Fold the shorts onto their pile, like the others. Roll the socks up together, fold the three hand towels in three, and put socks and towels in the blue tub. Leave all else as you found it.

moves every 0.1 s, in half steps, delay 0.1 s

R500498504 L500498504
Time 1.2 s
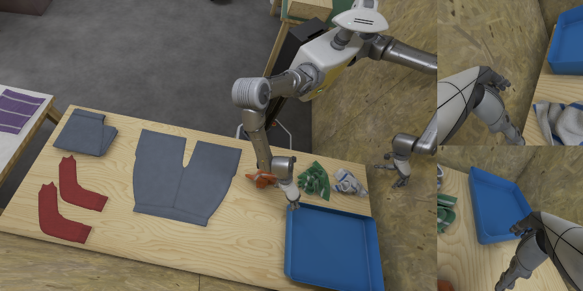C565 R604744297500600500560500420104t509490633i525612635m507613635r489613631e541633359 L740741324500600500440500580104t509510633i525388635m506387635r489387631e762642407

B499498499
L501498502 B498494496
B496488491
B494482486
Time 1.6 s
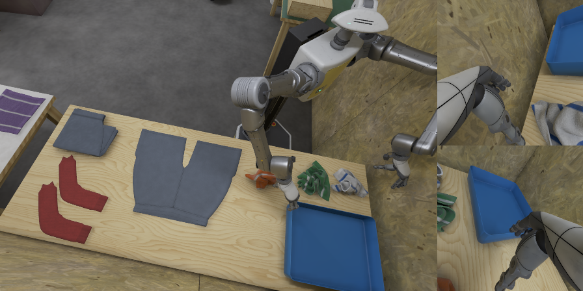C565 R602744297500600500559500419104t509490633i525612635m507613635r489613631e540633359 L738741323500600500441500581104t509510633i525388635m506387635r489387631e761642407

R492498502 B492476481
B490471477
B487466473
B485461469
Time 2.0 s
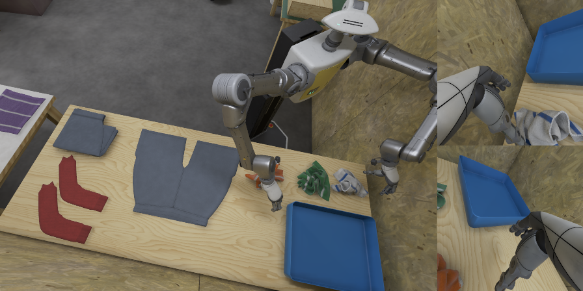C565 R580744297500600500554500416104t509490633i525612635m507613635r489613631e525633362 L718741314500600500446500584104t509510633i525388635m506387635r489387631e748642397

B484456465
B483451462
B481448459
B479445457
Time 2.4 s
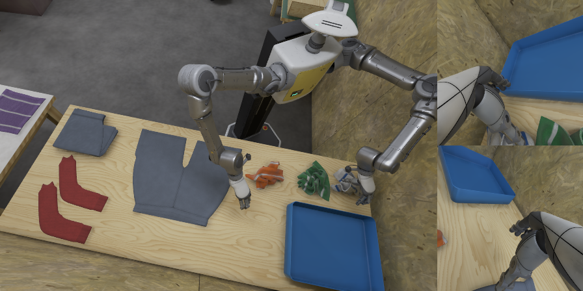C565 R543744299500600500545500411104t509490633i525612635m507613635r489613631e496633369 L682741302500600500455500589104t509510633i525388635m506387635r489387631e722642382

B478442454
B477439452
B476437451
B476436450
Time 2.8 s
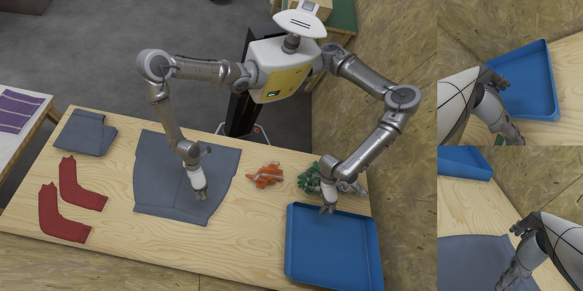C565 R496744308500600500532500405104t509490633i525612635m507613635r489613631e460633383 L634741291500600500468500595104t509510633i525388635m506387635r489387631e685642366

B475436449
B475436449
B475436450
B476437450
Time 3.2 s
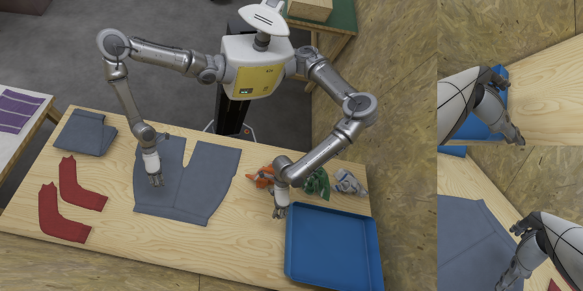C565 R446744325500600500518500402104t509490633i525612635m507613635r489613631e421632405 L579741288500600500482500598104t509510633i525388635m506387635r489387631e642642354

B477439451
L502498504 B478441453
B478443455
B479446457
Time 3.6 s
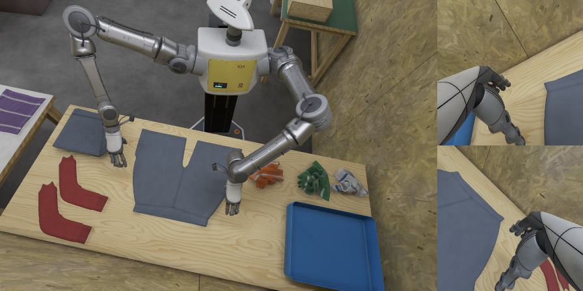C565 R396744351500600500502500400104t509490633i525612635m507613635r489613631e381632437 L522741293500600500498500600104t509510633i525388635m506387635r489387631e589642348

B481449460
B483454464
B485458467
B487463471
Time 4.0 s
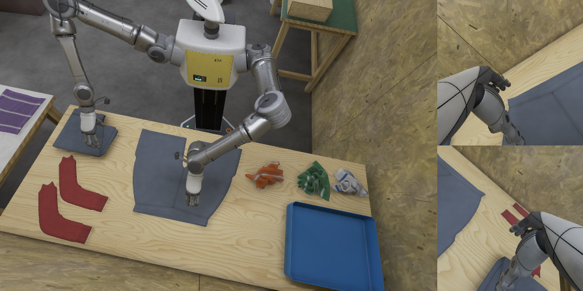C565 R367744371501600500492500400104t509490633i525612635m507613635r489613631e364632456 L487741301501600500508500600104t509510633i525388635m506387635r489387631e563642349

B489468475
B490473479
B492479483
B495485488
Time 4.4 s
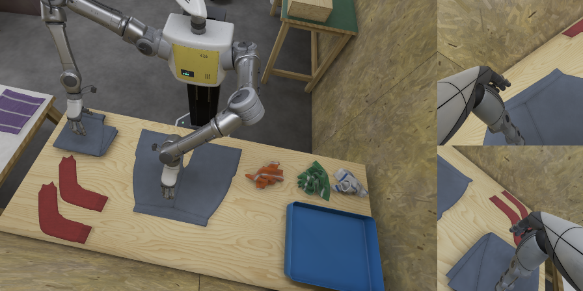C565 R348744387500600500485500401104t509490633i525612635m507613635r489613631e349632473 L463741309500600500515500599104t509510633i525388635m506387635r489387631e540642351

B497491493
hold
hold
hold
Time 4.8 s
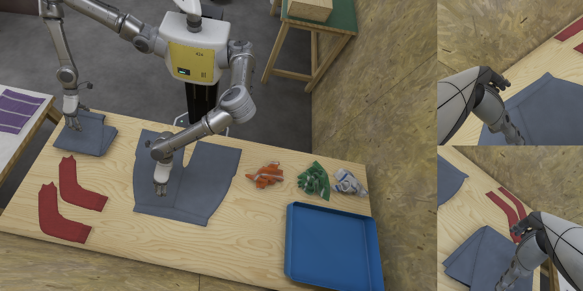C565 R344744391500600500483500401104t509490633i525612635m507613635r489613631e345632479 L457741311500600500517500599104t509510633i525388635m506387635r489387631e533642353

hold
hold
hold
hold
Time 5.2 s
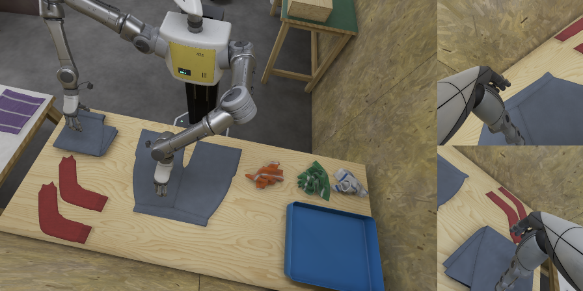C565 R344744391500600500483500401104t509490633i525612635m507613635r489613631e345633479 L457741311500600500517500599104t509510633i525388635m506387635r489387631e533642353

hold
hold
B503504500
B510514499
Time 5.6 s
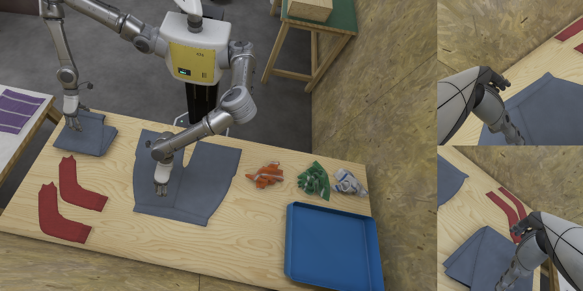C565 R344744391500600500483500401104t509490633i525612635m507613635r489613631e345632479 L457741311500600500517500599104t509510633i525388635m506387635r489387631e533642353

B520527498
B527537498
B530542498
B529540498
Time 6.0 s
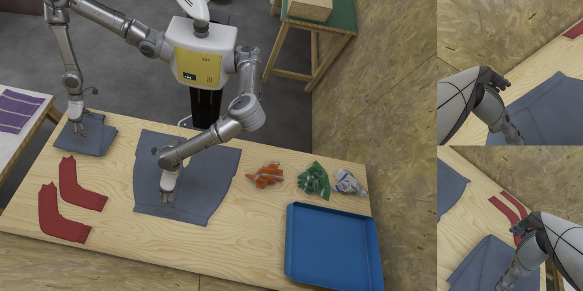C565 R354744381500600500483500402104t509490633i525612635m507613635r489613631e354632471 L467741300500600500517500598104t509510633i525388635m506387635r489387631e541642343

B524532498
B514520499
hold
hold
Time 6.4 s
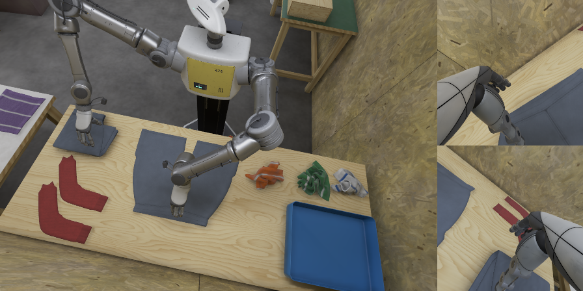C565 R365743371500600501482501402104t509490633i525612635m507613635r489613631e366633460 L477742289500600501518499598104t509510633i525388635m506387635r489387631e552642331

hold
L502500499
hold
hold
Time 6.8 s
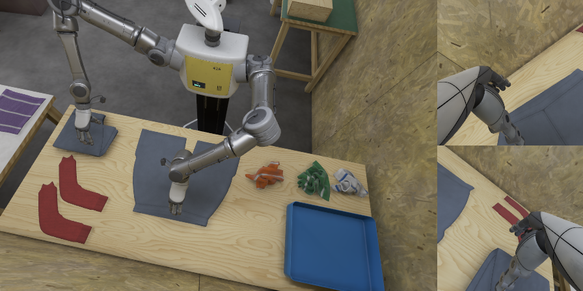C565 R363744372500600500482500402104t509490633i525612635m507613635r489613631e366633460 L476741291500600500518500598104t509510633i525388635m506387635r489387631e552642331

hold
hold
hold
hold
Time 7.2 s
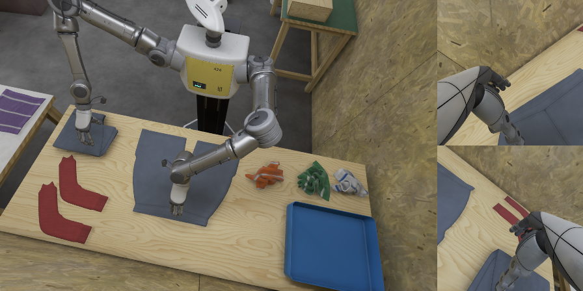C565 R364744372500600500482500402104t509490633i525612635m507613635r489613631e366633459 L476741290500600500518500598104t509510633i525388635m506387635r489387631e552642331

hold
Le515526491
Le534552482
L504500503e541572479
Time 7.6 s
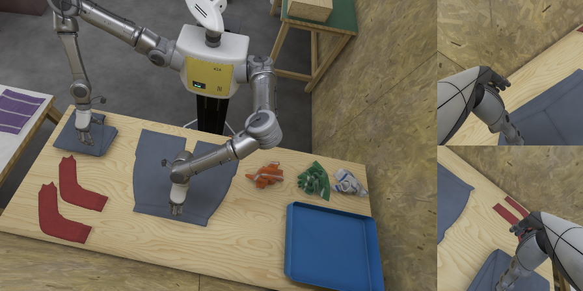C565 R364744372500600500482500402104t509490633i525612635m507613635r489613631e366632459 L476741290500600500518500598104t509510633i525388635m506387635r489387631e554644331

Le537582480
Le533584485
Le528584489
Le523584492
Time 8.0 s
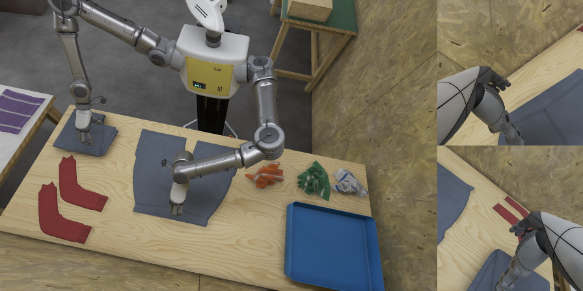C565 R364744372500600500482500402104t509490633i525612635m507613635r489613631e366633460 L476741290500600500518500598104t509510633i525388635m506387635r489387631e564663326

Le518572496
hold
Re497512508 Le500520500
hold
